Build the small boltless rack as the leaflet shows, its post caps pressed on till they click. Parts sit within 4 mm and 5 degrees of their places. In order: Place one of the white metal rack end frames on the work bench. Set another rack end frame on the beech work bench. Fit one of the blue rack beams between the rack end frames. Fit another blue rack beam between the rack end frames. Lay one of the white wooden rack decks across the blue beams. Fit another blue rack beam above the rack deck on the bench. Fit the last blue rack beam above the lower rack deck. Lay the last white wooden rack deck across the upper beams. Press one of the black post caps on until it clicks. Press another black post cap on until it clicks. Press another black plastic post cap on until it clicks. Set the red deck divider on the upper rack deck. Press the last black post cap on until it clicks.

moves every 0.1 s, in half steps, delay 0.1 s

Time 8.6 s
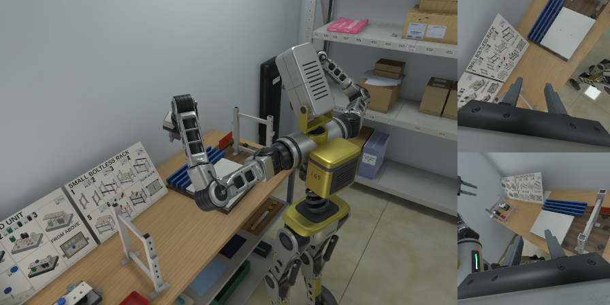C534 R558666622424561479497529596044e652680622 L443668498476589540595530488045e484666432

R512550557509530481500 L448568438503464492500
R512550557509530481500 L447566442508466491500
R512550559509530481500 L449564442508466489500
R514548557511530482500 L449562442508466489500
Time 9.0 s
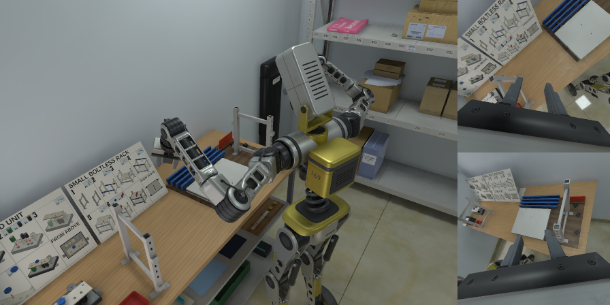C534 R560676633430571497519522596044e655680620 L433681487474588538596524512045e495668426

R514548557511528482500 L449564442508464489500
R514548557509528481500 L451564444508466489500
R514548557509530483500 L449562444508466491500
R514548555509530483500 L449562442508466491500
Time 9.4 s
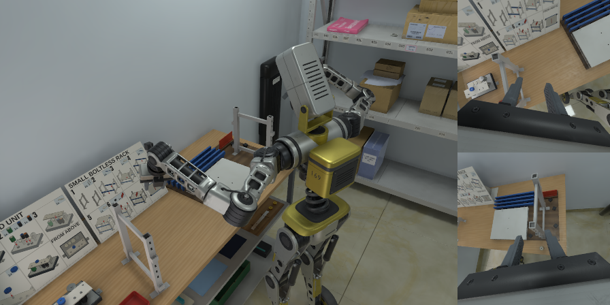C534 R564688647443580520545510589044e655681620 L420697473471588537590513541045e498670424

R517546554509528481500 L451564443510466490500e498512500
R513538543509522485500 L451564443510466490500e489518502
R508526532506516489500 L451562444508466491500
R505514517503510494500 L459550454505472493500
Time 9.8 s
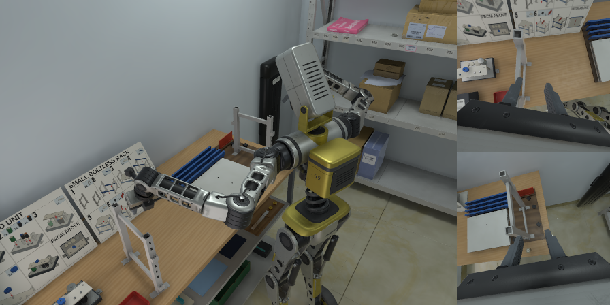C534 R566695655455584531557501582044e653682621 L410709462469588535579504561045e496673425

L470538464505478493500
L483520481503488496500
hold
L500500500
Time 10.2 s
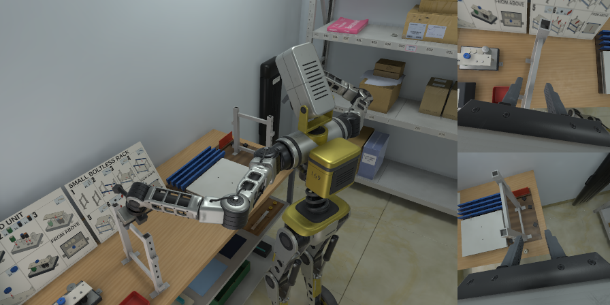C534 R566695656456584532559500581044e653682621 L406714457468588534573500568045e494674426

L500500500
hold
hold
L493518507
L485538514500498500500
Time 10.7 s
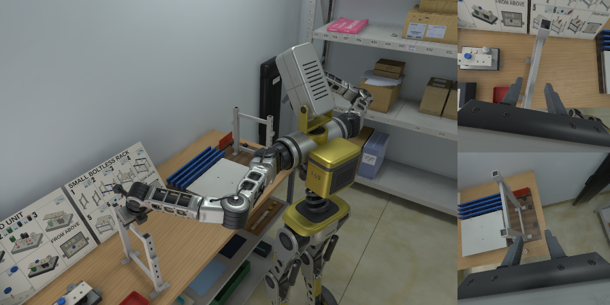C534 R567695656456584532559500581044e653682621 L405717458468588534573500569045e494674426

L483544515
L483542515
L485540516
L487534514
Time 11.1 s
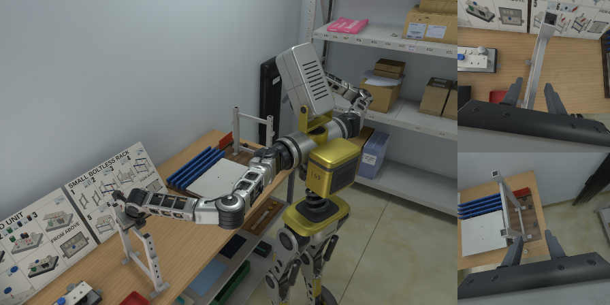C534 R566695656456584532559500581044e653682621 L401726461468588534572500569045e490675427

L492520509
hold
hold
L500500500500500500460
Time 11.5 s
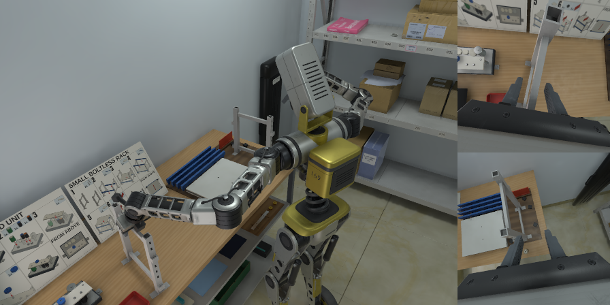C534 R566695656456584532559500581044e653682621 L401728462468588534572500569045e489676428

L500500500500500500460
L500500500500500500460
L500500500500500500488
L500496498
L500480498e502506498
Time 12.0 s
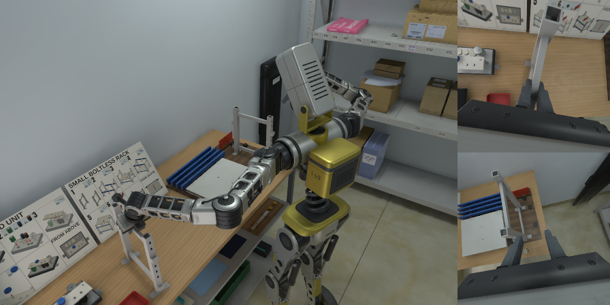C534 R566695656456584532559500581044e653682621 L401728462468588534572500569012e489676428

L500462500
L500448502
L502446500
L502462500
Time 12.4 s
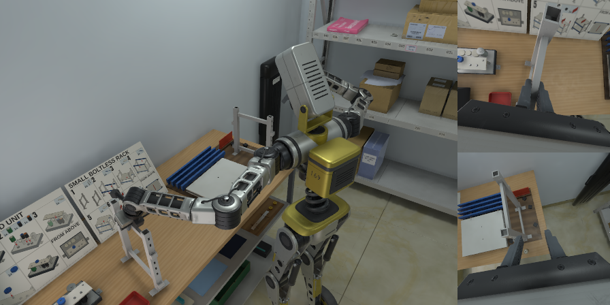C534 R566695656456584532559500581044e653681621 L401719462468589533572500569012e489675428

hold
hold
L508494499500492502500
L518492499500482502500
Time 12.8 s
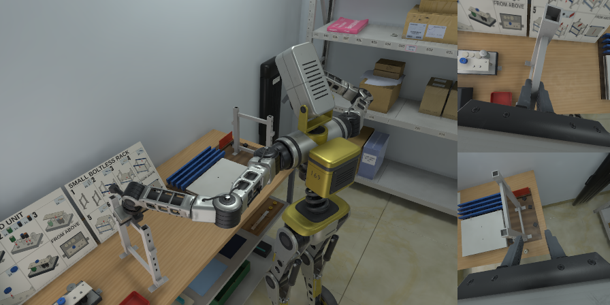C534 R566695656456584532559500581044e653681621 L401718462467588533570500571012e490674428

L529490499502474500500
L533490500502470498500
L533498498500470500500
L529510499500472500500
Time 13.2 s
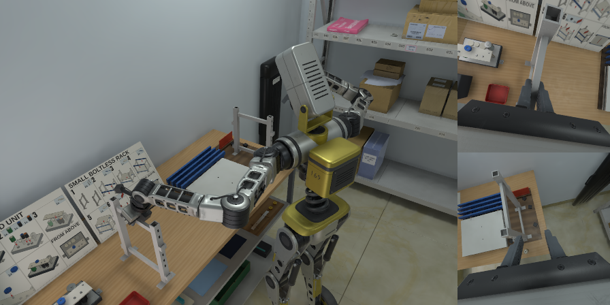C534 R566695656456584532559500581044e653681621 L407718461459588525553500585012e498671424

L521528498500482498500
L512538500500492498500e507508497
L504526499
hold
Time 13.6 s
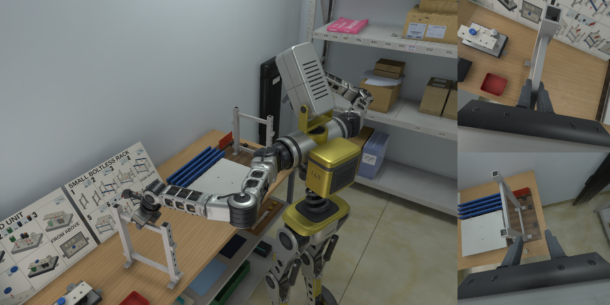C534 R566695656456584532559500581044e653682621 L410725461458588521545500589012e500671423

hold
hold
L502496500
hold
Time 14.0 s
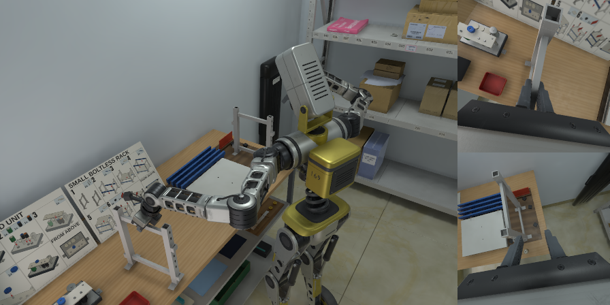C534 R566695656456584532559500581044e653682621 L410725461458588521545500589012e500671423

L502494500500498502500
hold
L504498499
L504506499
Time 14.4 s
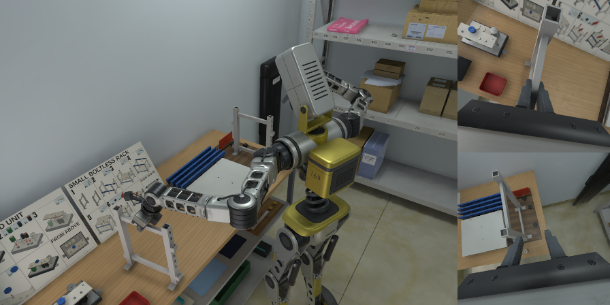C534 R566695656456584532559500581044e653682621 L410725461457588521544500590012e501671423

L504510501500498500500
L504508503
L504504501
hold
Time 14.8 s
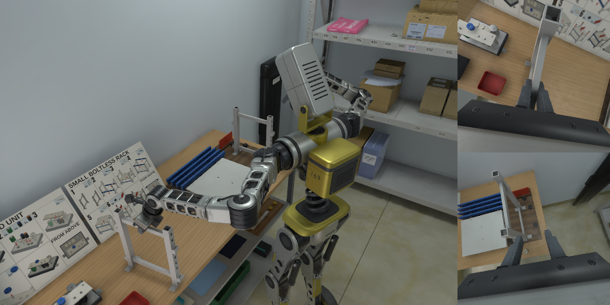C534 R566695656456584532559500581044e653682621 L410728461457588520543500590012e500671423

hold
L500498500
hold
R488504500 L500502500500500502514
R466510498498498498500
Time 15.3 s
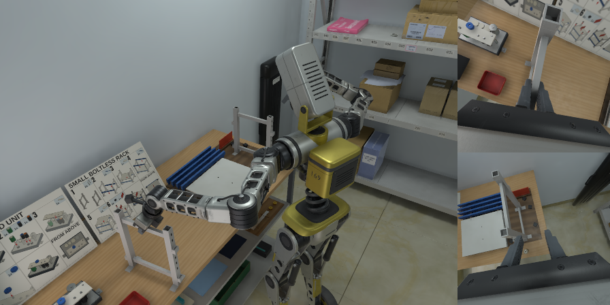C534 R565696656456584532559500581044e652682621 L410728461457588520543500590018e500671423

R441518498 L507490497
R423524498497500495500 L516468493
R415530497497498495500 L525448498498500502510
R411532496499498496500 L528436515495502503500e525486494
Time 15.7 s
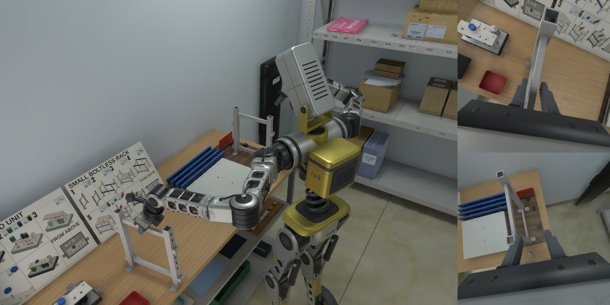C534 R552700655458586530558500582044e637684627 L413723460457588520543501590036e504669422

R413538497497498495500 L529438544493506505508
R417544497 L526452572493510507500
R427542497498500498500 L525468590495516505500
R444534496498500498500 L525478598502520502500
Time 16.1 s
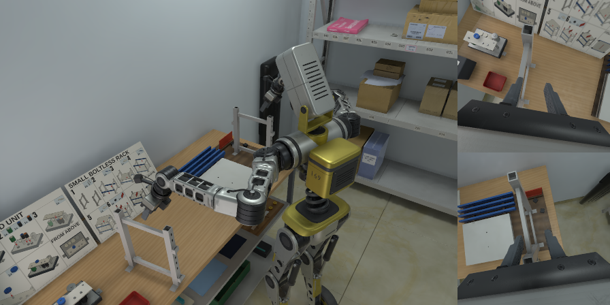C534 R532710655461588527557500582044e621686630 L420710475454587519550508586044e504665423

R464522498 L527482598504522499500
R484510499500500500500 L529484599504524499500e459508513
L529484601504524499500
L529484601504522499500
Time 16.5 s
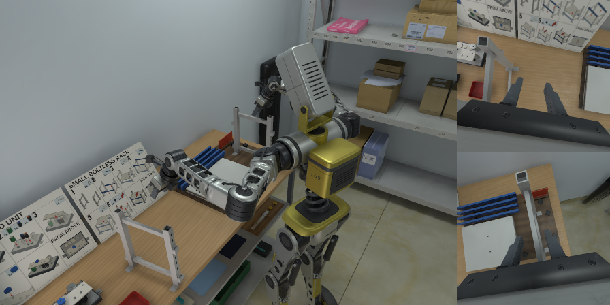C534 R527713654461588527557500582044e616687630 L425707494458586528562506578044e495666426

L529486599502522498500
L529486599502524498500
L529486601504522499500
L529486599504522499500
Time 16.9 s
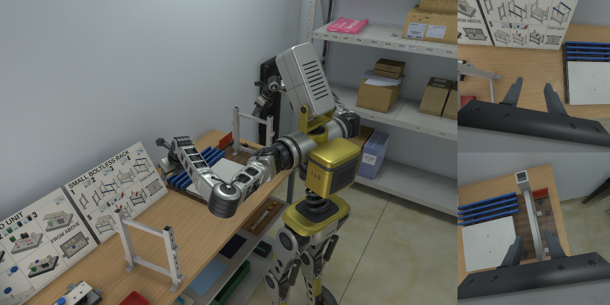C534 R527713654461588527557500582044e616687630 L432704516464586536575504566044e482668434

L529486599504522499500
L529488599502522498500
L529488599502522500500
L529488599504522501500
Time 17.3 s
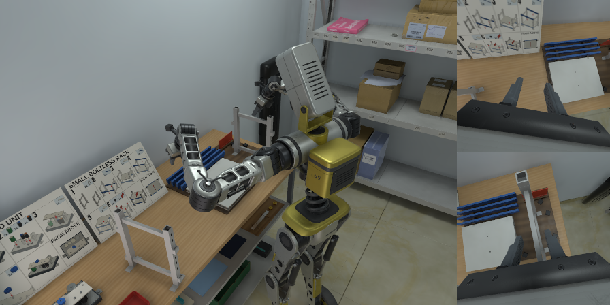C534 R527713654461588527557500582044e616687630 L438701538472586543585501553044e466674448

L529486599504522501500
L529486599502522500500
L529488599502522500500e455528602
L529488599502522500500
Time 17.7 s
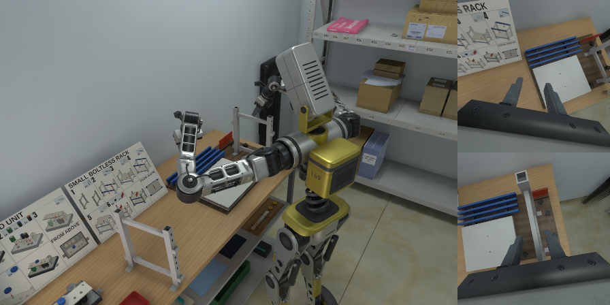C534 R527713654461588527557500582044e616687630 L445698559479585549593501538044e454682469

L525488586504520501500
L521492567502516500500
L513494541502508500500
L507496518502504500500
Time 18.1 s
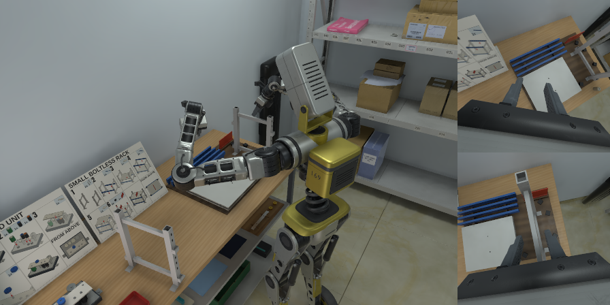C534 R527713654461588527557500582044e616687630 L450696577486584552597500525044e451684485

hold
R500500500
hold
hold
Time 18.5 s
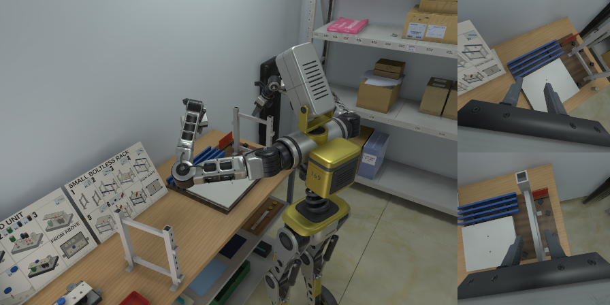C534 R527713654461588527557500582044e616687630 L451696578487584553597500524044e451684485

R493518507
R483538513
R479546515
R479542513
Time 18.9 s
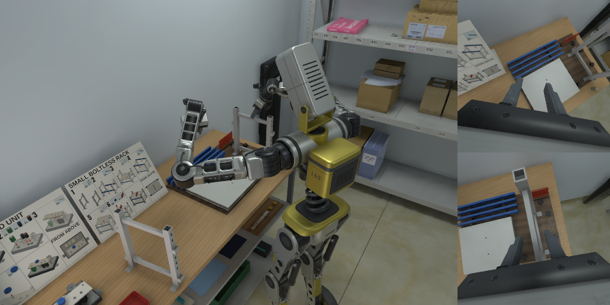C534 R524719657461588526557500582044e614690629 L451696578487584553597500524044e451684485

R482538511
R484536509
R493522507
hold
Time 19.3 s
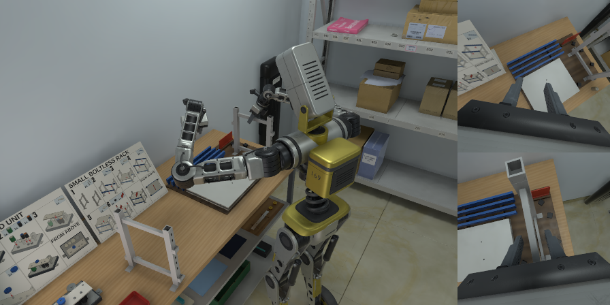C534 R521727659461588526557500582044e611693629 L451696578487584553597500524044e451684485

L500500500
R500500500500500498460
R500500500500500498460
R498500500500500500471
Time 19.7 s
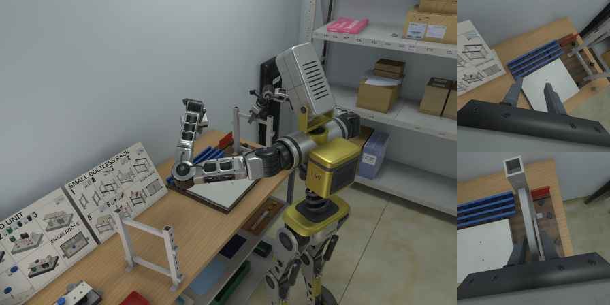C534 R521727659462589527557500582012e611693629 L451696578487584553597500524044e451684485

R500498500
R500496500
R500478500
R500454500
R498422500
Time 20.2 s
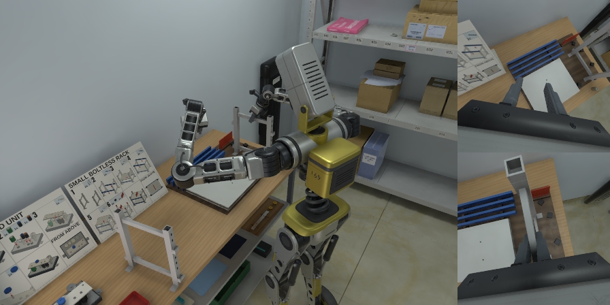C534 R521723659463589526557500582012e610691629 L451696578487584553597500524044e451684485

R498406498
R500414498
R500436500
R500466500
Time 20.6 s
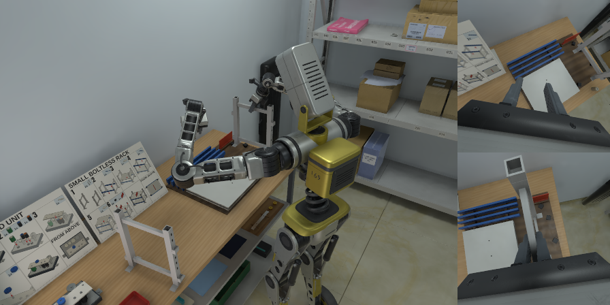C534 R521708659462589526557500582012e608683629 L451696578487584553597500524044e451684485

hold
hold
hold
hold
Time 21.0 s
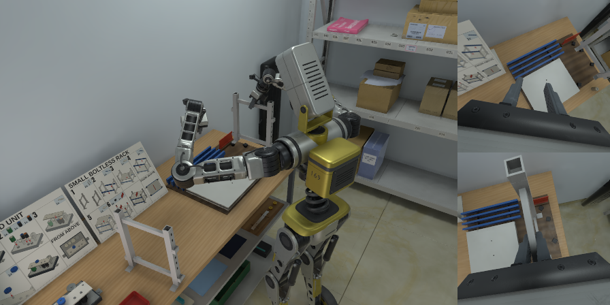C534 R521705659462589527557500582012e608682629 L451696578487584553597500524044e451684485

R503494496
hold
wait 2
B499500503
B499500513
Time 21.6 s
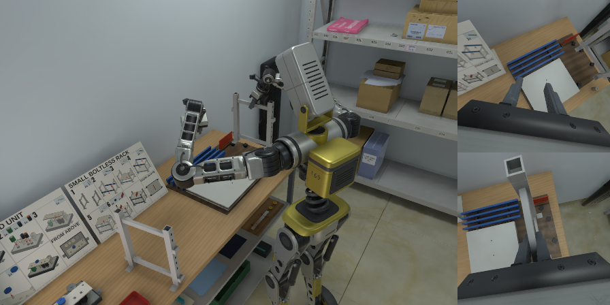C534 R521705659462589526557500582012e608682629 L451696577486584553597500524044e451684485

B500500528
R497494495 L499500496 B500500542
B500500554
R499494496 L499500496 B500500563
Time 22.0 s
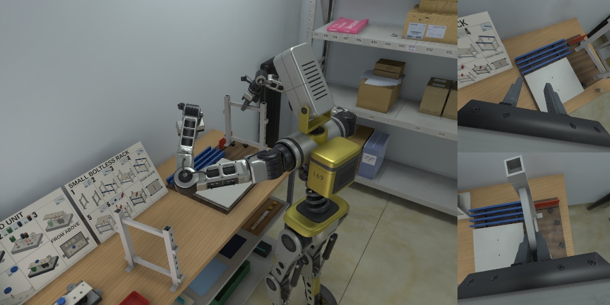C534 R504706650459589522546500589012e594682632 L444696561480584551593500536044e456684470

R501494496500498502500 L501498496500498500500 B500500569
B500500571
L500500498 B500500571
B500500567
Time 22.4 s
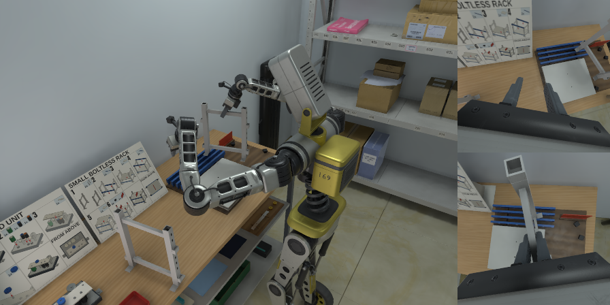C534 R476706631455588511525500597012e568683633 L437696531469584545583500556044e468684444

B500500561
R502494500 B500500552
L502498502 B500500540
R504494503502500500500 B500500526
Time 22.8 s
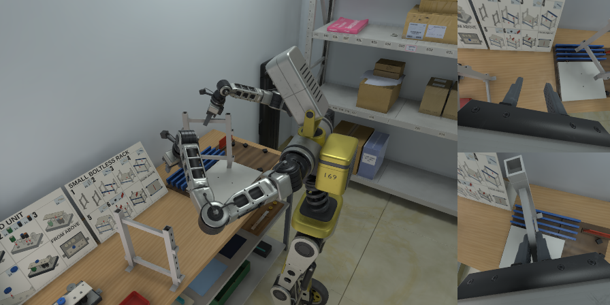C534 R457705612453588504508500600012e549683629 L436696506462584539572500569044e481684427

L502500502 B500500512
R506496503500502500500 L502500502500502500500
hold
hold
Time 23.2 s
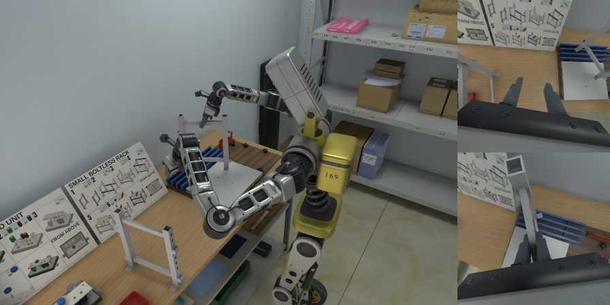C534 R457706611454588504508500600012e547683629 L436696505462584539572500569044e482684426

hold
R499496473500504500500
R498496445500508500500
R495496416500512500500
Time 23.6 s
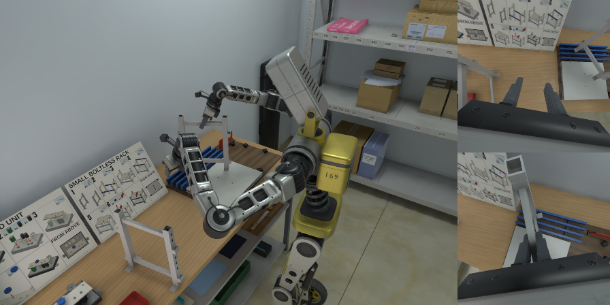C534 R456706605454589506512500599012e544683627 L436696506462584539572500569044e482684426

R493496403500514500500
R492496399500512500500
R492496399500512502500
R492498399500514502500
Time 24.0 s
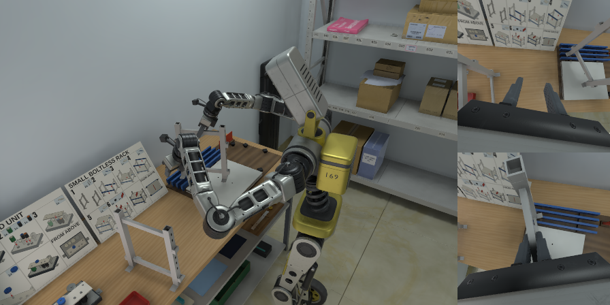C534 R454706584455588511523500597012e534681617 L436696505462584539572500569044e482684426

R492500399500514500500
R492500399500512500500
R494504399500512500500
R493516403500514500500
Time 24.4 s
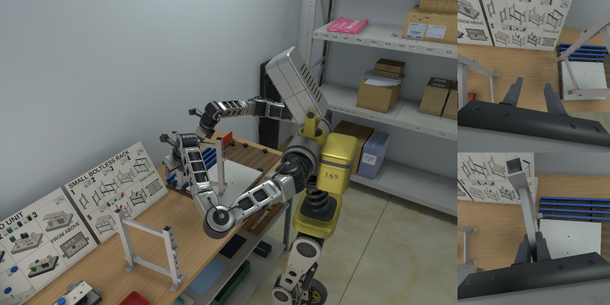C534 R452708562456589516534499594012e524680602 L436696505462584539572500569044e482684426

R494530408500514500500
R494544420500510500500
R498554435500508500500
R499554461
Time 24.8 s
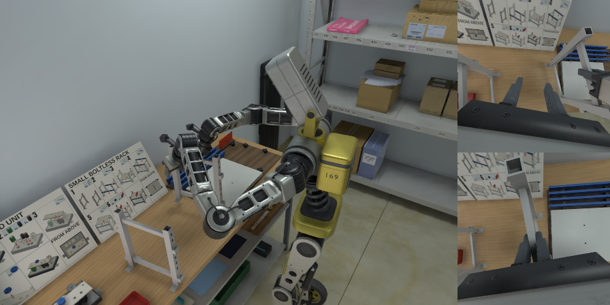C534 R450719543458588520543500590012e519683587 L436696505462584539572500569044e482684426

R501546482498502500500
R503526496
R502506498
hold
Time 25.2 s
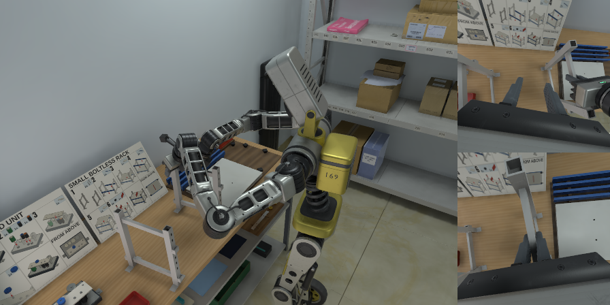C534 R450725541458589520543500590012e519687585 L436696505462584539572500569044e482684426

hold
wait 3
R502494500502502500500
hold
R502498500
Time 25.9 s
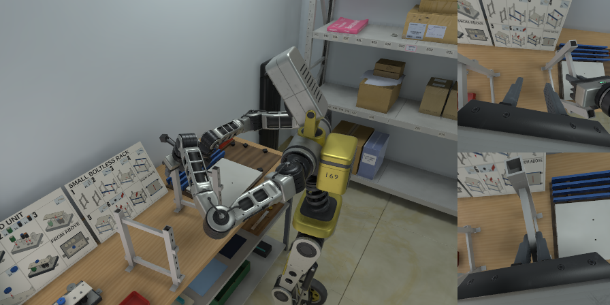C534 R450725542459589521544499590012e519686585 L436696505462584539572500569044e482684426

R501506504
R501510506
R499510504
R500506498
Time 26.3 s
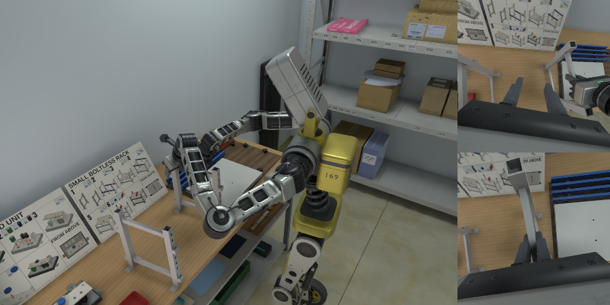C534 R450728543459589521544499590012e519688586 L436696505462584539572500569044e482684426

hold
R502498498
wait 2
R502496498
hold
R500496500
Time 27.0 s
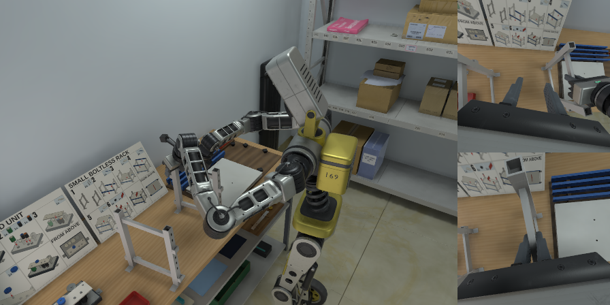C534 R450728542459589521544499590012e519688586 L436696505462584539572500569044e482684426

hold
R502496498
hold
hold
hold
R500500500500500500514
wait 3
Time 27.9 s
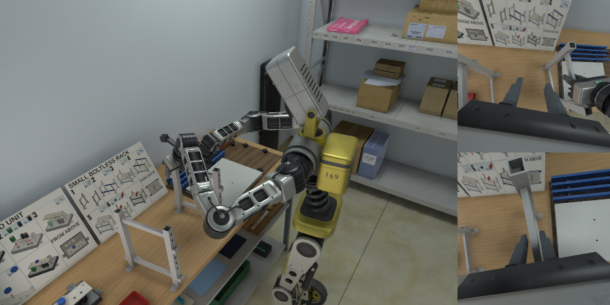C534 R450728542458588521544500590026e519688586 L436696505462584539572500569044e482684426

R502498500
R511478496
R521456494500500502510
R531440506493494503500
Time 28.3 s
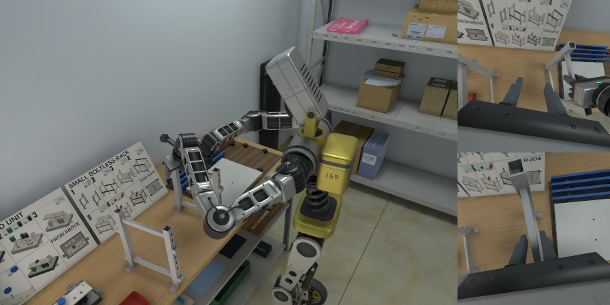C534 R452723542458588521544500590036e519686587 L436696505462584539572500569044e482684426

R534436524486488501508
R537444553486486501500
R539458576487484504500
R541470589491486503500
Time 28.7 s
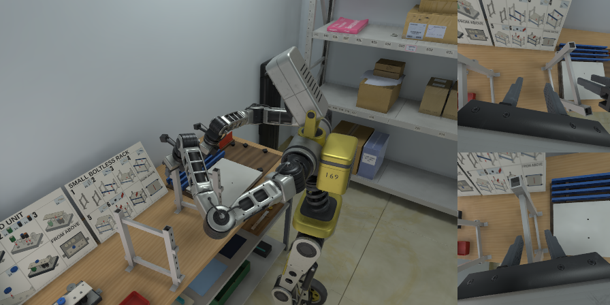C534 R459712549455589509536509593044e525684604 L436696505462584539572500569044e482684425

R542478593497488504500
R542482593499490504500
R542484593502490502500
R544482593502490502500
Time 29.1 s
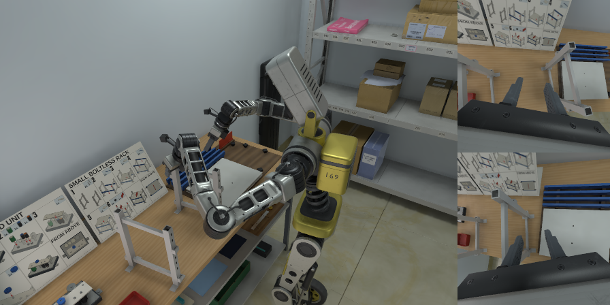C534 R469706569451587503527512595044e539685622 L436696505462584539572500569044e482684425

R544482593502490502500
R542484593504490503500
R542484595504492503500
R542484595506494503500
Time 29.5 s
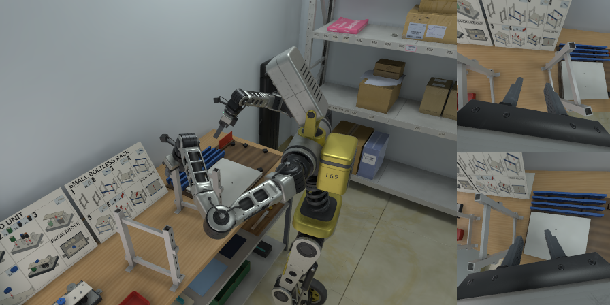C534 R478703590448586500519511598044e557686635 L436696505462584539572500569044e482684425

R544484595508494501500
R544484593508494501500
R542484593508494501500
R542486595508496501500
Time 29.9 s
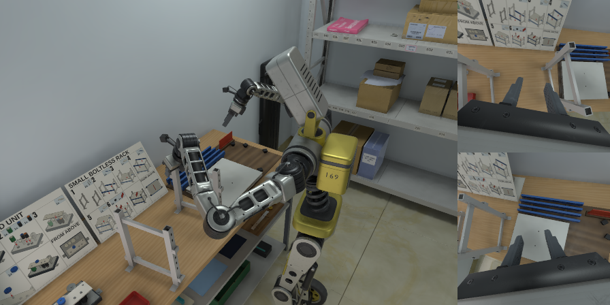C534 R489699613447585503514505599044e576685642 L436696505462584539572500569044e482684425

R542486593508496501500
R535488575508496501500
R525490555506498501500
R511494528
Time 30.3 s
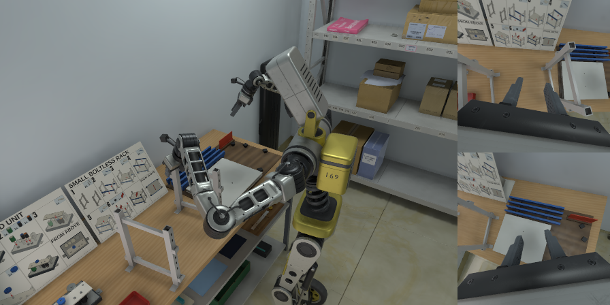C534 R497696630445584506511500599044e589684644 L436696505462584539572500569044e482684425

hold
R500502500500500500500
hold
hold
